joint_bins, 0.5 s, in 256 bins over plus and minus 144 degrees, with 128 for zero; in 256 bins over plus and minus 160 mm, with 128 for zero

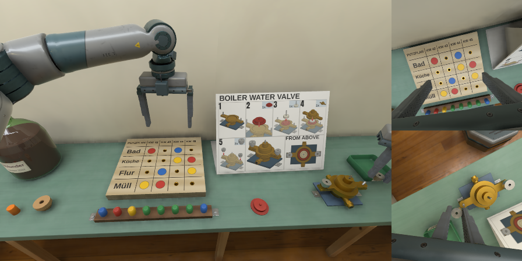R joints 107 77 -107 100 -87 88 -128, 520 -556 101, 0 0 -100, 50 87 0, 26. L joints 104 27 -91 93 -78 94 -114, 625 114 209, 0 0 -100, 0 -100 0, 128. Torso joints 587. Base. Camera 141 2 564, 78 4 -62, 4 -100 0

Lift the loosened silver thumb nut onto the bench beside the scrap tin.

126 129 126 125 127 125 172 32 128 128 128 128 128 128 128 255 128 128 128 128
